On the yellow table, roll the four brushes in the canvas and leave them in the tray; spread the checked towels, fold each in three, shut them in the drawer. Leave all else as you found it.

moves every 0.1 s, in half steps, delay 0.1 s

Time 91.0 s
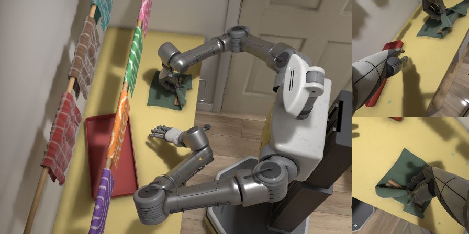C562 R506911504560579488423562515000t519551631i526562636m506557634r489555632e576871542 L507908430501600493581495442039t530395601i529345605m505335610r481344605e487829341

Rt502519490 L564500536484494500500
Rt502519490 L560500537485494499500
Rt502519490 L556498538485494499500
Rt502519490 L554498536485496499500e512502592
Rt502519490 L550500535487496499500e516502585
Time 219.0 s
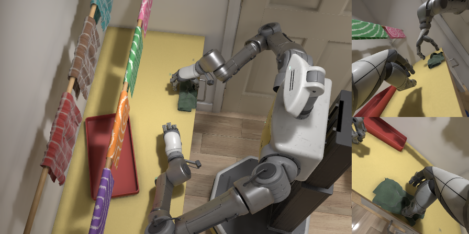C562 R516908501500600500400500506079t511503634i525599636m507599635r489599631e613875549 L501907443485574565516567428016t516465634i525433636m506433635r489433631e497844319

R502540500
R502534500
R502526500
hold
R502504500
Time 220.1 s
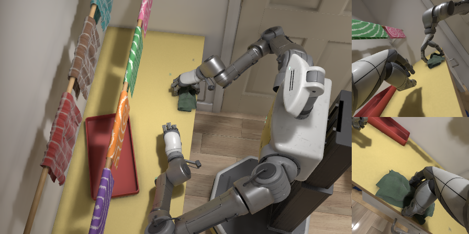C562 R518917500500600500400500506079t511503634i525599636m507599635r489599631e617878547 L501907444485574565516567428016t516465634i525433636m506433635r489433631e497845319

R514500499499500506500
R508502498501500512500
R508508498501500520500
R508510498502500524500
R506508499502500516500
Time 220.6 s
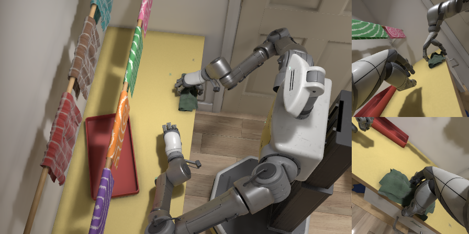C562 R521918500491600501401491506079t511503634i525599636m507599635r489599631e625880545 L501907444485574565516567428016t516465634i525433636m506433635r489433631e497845319

hold
R500500500500500502500
hold
hold
R508500498499500504500t500499500i500499500m500498500r500498500
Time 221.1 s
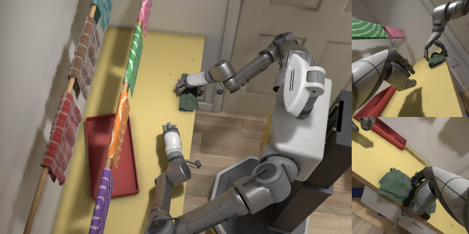C562 R521919500484599501401484506079t511503634i525599636m507599635r489599631e630882542 L501907444485574565516567428016t516465634i525433636m506433635r489433631e497845319

R512502497500500510500t501503500i500495500m500495500r500495500
R514502497501500512500t501506500i500492500m500491500r500492500
R514502497501500512500t502509500i500490500m500489500r500490500
R512502497501500512500t502510500i500489500m500489500r500490500
R512502497501500512500t502509500i500495500m500495500r500495500
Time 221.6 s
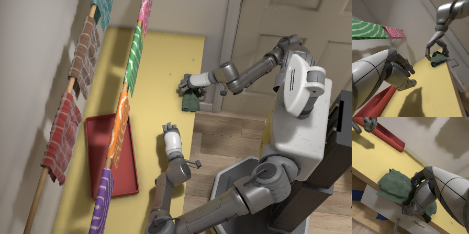C562 R523920500477597501403477506066t512508634i525591636m507591636r489591631e637884539 L501907443485574565516567428016t516465634i525433636m506433635r489433631e497844319

R512504497501500512500t500503500i500496500m500496500r500496500
R512504497501500512500t500503500
R510502498501500512500t500501500r500497500
R510502500501500512500t500507499i500495499m500496499r500494500
R510502500501500512500t501513498i500492499m500495499r500494500e529508477
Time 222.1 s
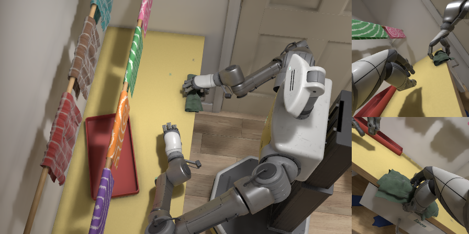C562 R525920499466594502406466505052t513516634i525584636m507585636r489584631e646887533 L501907443485574565516567428016t516465634i525433636m506433635r489433631e497844319

R510502498501500512500t501513498i500492499m500495499r500494500e525508477
Rt500507499m500496500r500495500
Rt500503500m500497500r500495500
Rt499500500
Ri500499500m500498500r500497500
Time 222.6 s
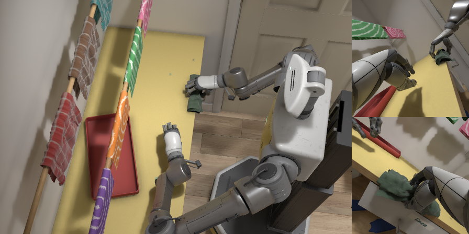C562 R526921499459591502409459505036t514525633i525577635m507579635r489576632e651888529 L501907443485574565516567428016t516465634i525433636m506433635r489433631e497845319

R502500500
Rt500500501i500500501
Rt500499500
Rm500498500r500498500
Rm500498500
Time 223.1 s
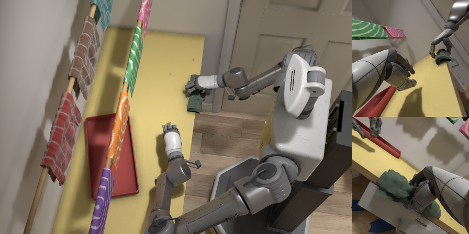C562 R526920499459591502409459505037t514523634i525576635m507578635r489574632e651888529 L501907443485574565516567428016t516465634i525433636m506433635r489433631e497845319

R502500500500500502500t500502500i500499500m500498500
R506502499501500506500t500507500i500497500m500497500
R510502498500500510500t501512498i499494498m500496499
R514500497501502514500t500509499i500495499r500498499
R514500497501502514500t500505499m500496499r500497499
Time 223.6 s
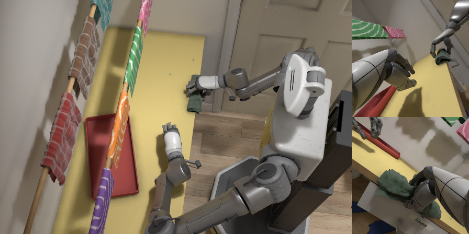C562 R527920499455589503411455505033t515526634i525575635m507576635r489573632e654889526 L501907444485574565516567428016t516465634i525433636m506433635r489433631e497845319

R512500497501500514500t500503500i500498500m500498500
R512500499501500514500t500503500i500498500m500498501r500497500
R512500499499500515500t500504500i500497500m500498501
R512500497499500515500t500505499i500496500m500497500r500497500
R510500498500500510500t500507498i499495499m500496499r500497500
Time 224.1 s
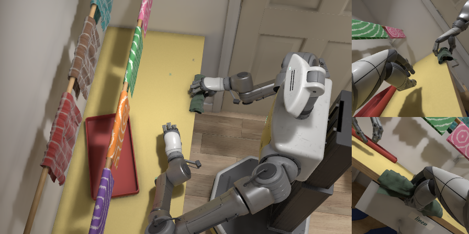C562 R529920499444583504417444505023t516532633i525570635m507572635r489569631e664893512 L501907443485574565516567428016t516465634i525433636m506433635r489433631e497845319

Rt500508498i499494499m500496499r500496500
Rt500508498i499494498m500496499
Rt500507499i500495499
Rt499505499i500496499m500498500r500498500
Rt499498501i500499500m500499500
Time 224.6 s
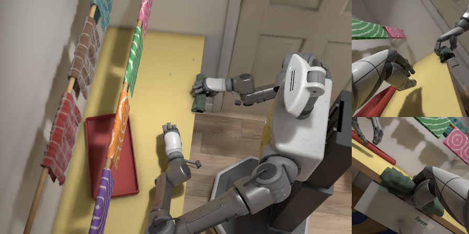C562 R530920499441581504420441505009t517540631i524565634m507567634r489565631e666895507 L501907443485574565516567428016t516465634i525433636m506433635r489433631e497845319

Rt499498501m500499501r500497500
Rt499498501i500499500
Rt499500500
Rt499501500i500498500m500498500r500498500
Rt500502500
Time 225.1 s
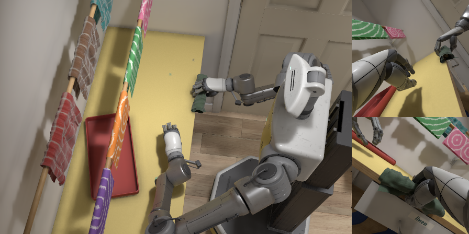C562 R530920499441580504420441505012t516537633i524565634m507566635r489563632e666895507 L501907443485574565516567428016t516465634i525433636m506433635r489433631e497845319

Rt500502500
Ri500498500m500498500
Rt500503500i500497500m500497500r500498499
Rt500503499
Rt500503499m500497499r500498500
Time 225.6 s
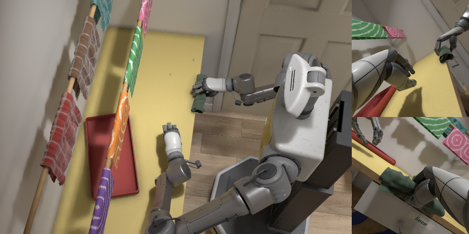C562 R530920499441580504420440505011t517538633i524564635m507566635r489562632e666895507 L501907443485574565516567428016t516465634i525433636m506433635r489433631e497845319

Rt500504499i500496499m500496499r500497500
Rt500503499
Rt500503499
Rt500503499
Rt500503499
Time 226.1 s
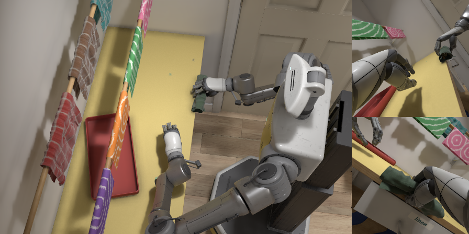C562 R530920499441580504420440505009t517538633i525563635m507565635r489560632e666895507 L501907443485574565516567428016t516465634i525433636m506433635r489433631e497845319

Rt500503499
R502500500t500503499
R504496499t500503499
R504488499t500503499
R504480499t500504499
R500476498t500505499
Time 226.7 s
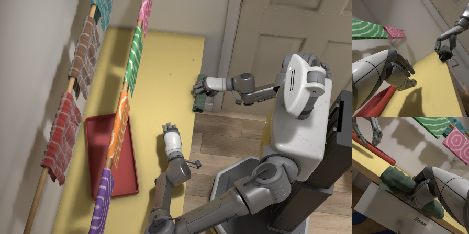C562 R530919499441581504420441505008t517538633i525562635m507562635r489560632e666894508 L501907443485574565516567428016t516465634i525433636m506433635r489433631e497845319

R498478499t500506499i499497499
R494476499t500507499i499496499m500499500
R492478502t500508498i499495499m500498500
R488482503t501510497i499494498m500498499
R488484501t501511497i499493498m500497499r500497499
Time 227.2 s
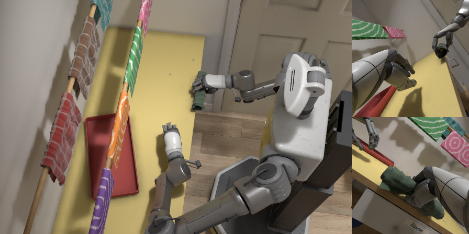C562 R529913499441581504420441505007t517539634i524562635m507561635r489560632e664893513 L501907443485574565516567428016t516465634i525433636m506433635r489433631e497845319

R487486499501500498500t501512496i499492497
R485488499t501512496e473492535
R484490502500498498500t501511496e471492534
R484492502500498498500t500510497
R484492500t500507498
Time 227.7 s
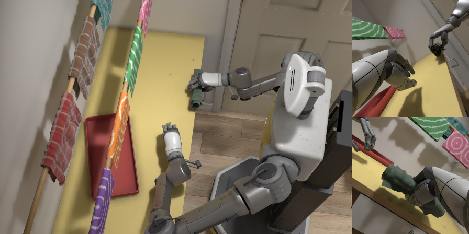C562 R525911499442582503419442504000t518543632i524559634m507560634r489559632e659892519 L501907444485574565516567428016t516465634i525433636m506433635r489433631e497844319

R482490500501500498500t499493502i501504501m500500501r500497500
R480492501m500497501r500494500
R480492501499498496500
R477494499i500502501m500495500r500495499
R477494499m500495500
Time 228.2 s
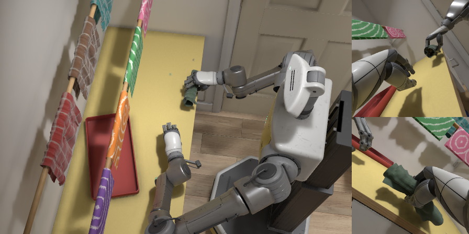C562 R519909500444583503417444504007t516536634i525563635m507557635r489553632e652892524 L501907443485574565516567428016t516465634i525433636m506433635r489433631e497845319

R479496499500500498500m500495500
R485498499t500503500i500498500m500500499r500502500
R492498500t501510498i499495499m499499499r500502500
Rt501515496i499492497m499497498
Rt501515495i499492497
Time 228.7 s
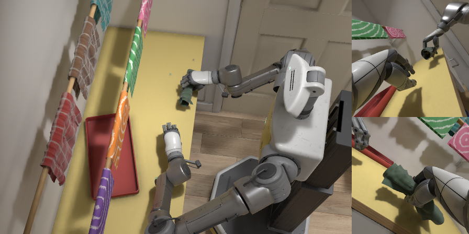C562 R515909500445584502416445504002t517539634i524561635m506554635r489554631e645892527 L501907444485574565516567428016t516465634i525433636m506433635r489433631e497844319

Rt501512496m500496498r500498500
Rt501511496
Rt501511496
Rt501511496
Rt501511496
Rt501511496
R494494493t501511496 L501496494500498500500
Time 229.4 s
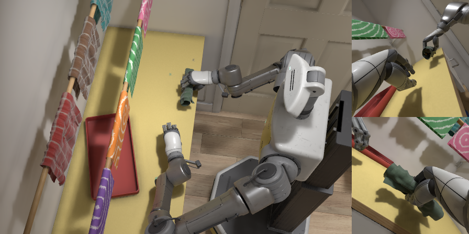C562 R515909500445584502416445504000t517542633i524559634m506554635r489554632e645892527 L501907443485574565516567428016t516465634i525433636m506433635r489433631e497844319

R482492484502498500500t501511496 L501492485500496500500
R468486471501498498500t501511497 L498488474500494500500
R458484463500496498500t501511497 L498486466502492500500
R453480458500496498500t501511496e422512510 L497484462502490501500
R451482458501496496500t501511496m500496498 L499484461502490501500
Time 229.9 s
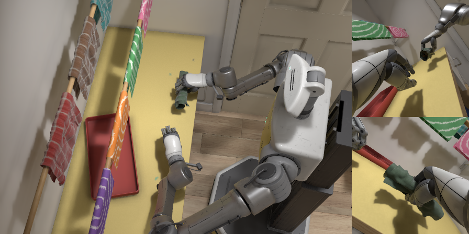C562 R508907494446584501416446502000t517542633i524559634m506554635r489554632e636894528 L500905438482574565520567429016t516465634i525433636m506433635r489433631e499843314

R453482458t501511496 L497484462500488502500e515488468
R452484456500496498500t501511496 L497484462500488500500e513482468
R454486455500496498500t501511496 L497484462502490500500
R454486455500496498500t501511496 L497486460502490501500
R454488455500496498500t501511496 L497486460502490501500
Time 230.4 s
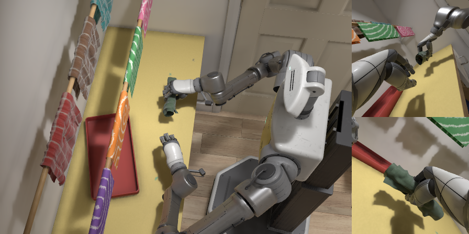C562 R495903482448586500414448499000t517542633i524559634m507554635r489554632e616898527 L498901428476573564527568432016t516465634i525433636m506433635r489433631e503840305

R456490455500496498500t501511496 L497486462500490500500
R456494455499496496500t501511496 L497486462500490500500
R456496453501496494500t501511496 L495486462502488501500e516484473
R455496449501496494500t501511496 L497488462502490501500
R454494447501496494500t501511496e426496474 L495488462500490502500
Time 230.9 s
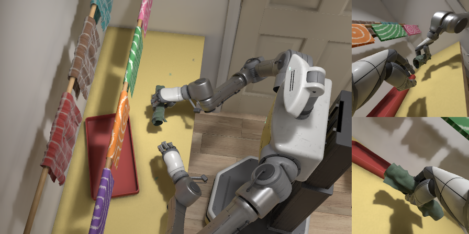C562 R483902470452588499412452496000t517542633i524559634m507554635r489554632e598900521 L497898417469572562533569436016t516465634i525433636m506433635r489433631e508837297

R454494447501496496500t501511496e428494472 L495488462500490500500
R455494449501496496500t501511496e431494469 L495490462502490500500
R456496447501496494500t501511496e434494464 L497490462502492501500
R456496447501496494500t501511496e435492462 L497490462
R456496447499496494500t501511496e437490461 L495490462502496501500
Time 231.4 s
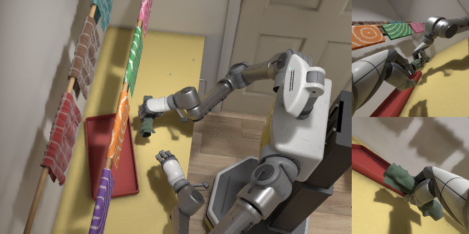C562 R471902456457590498410457493000t517542633i524559634m507554635r489554632e580899513 L495895407464571560537570439016t516465634i525433636m506433635r489433631e514832289

R459496448499496494500t501511496e440488463 L493490463
R459496450501496494500t501511496e444486462 L493490463500496502500
R460496452501496496500t501511496e446484462 L493490463500496502500
R460496452501496496500t501511496e448482463 L495492462502496501500
R461496456501498496500t501511496e450480463 L495492462502496501500
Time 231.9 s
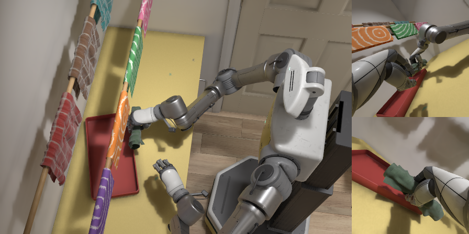C562 R459902442462592497408462490000t517542633i524559634m507554635r489554632e565896503 L493893397461570560538571441016t516465634i525433636m506433635r489433631e520826283

R464496459501498494500t501511496 L495492462
R466496461498496492500t501511496 L493492461500496500500
R466498463500496490500t501511496e447466478 L493492461502496501500
R465502467501498485500t501511496e439452488 L493492463502496501500
R466508471502500483500t501511497e442452481 L493492463500496502500
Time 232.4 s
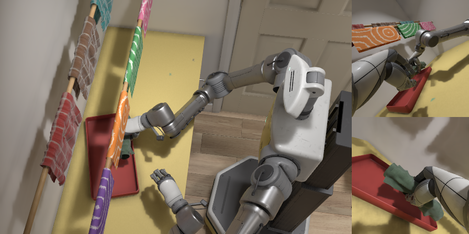C562 R449902431470595496406469487000t517542633i524559634m507554635r489554632e553890494 L490891386458568560540573444016t516465634i525433636m506433635r489433631e526820278

R467514473502498483500t501511497e451460468 L491492461500496502500
R469520473502498483500t501511496e458466461 L493492461502496501500
R469522474502498483500t501511496 L493494463
R477518481503500485500t501511496 L495496468500498502500
R484512485502500489500t501511496 L494496477500498502500
